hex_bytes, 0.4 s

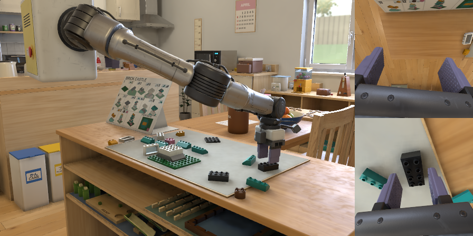R 308 361 1103, -1 100 0, 42 1 -91, 46. L -346 80 1808, 0 100 0, 50 0 -87, 94. Base. Camera 413, 0 20 98, 100 1 0

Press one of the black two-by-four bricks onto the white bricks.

80C807818800800800819800800800800800800000800800800
